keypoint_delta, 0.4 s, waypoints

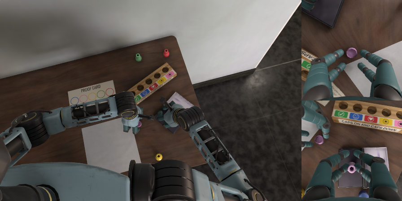R -5 958 304, -37 86 36, 67 -2 74, 9, tips 19 -13 131, 19 12 131, -19 13 129, -19 -13 129. L -135 978 276, 1 100 0, -22 0 -98, 36, tips 18 26 131, 19 -26 131, -19 -23 130, -19 23 130. Base. Camera 998, -7 93 35, 100 7 0

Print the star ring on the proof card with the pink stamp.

R497487500498499499498499499i500500500m500484494r500517493 L478475494522498499520499490t500500500i500501500m500497501r500502500 B500500500
